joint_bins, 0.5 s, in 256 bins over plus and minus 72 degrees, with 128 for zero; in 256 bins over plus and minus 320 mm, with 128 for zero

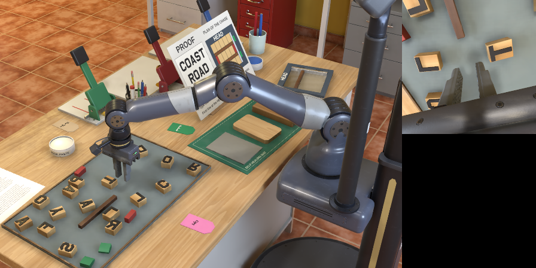R joints -41 69 30 0 81 -49, 556 433 72, 0 1 -100, 100 0 0, 24. Torso joints 445. Base. Camera -412 1452 1189, 45 -68 -57, -83 -55 0

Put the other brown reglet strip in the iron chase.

128 127 130 128 127 128 55 128 128 157 128
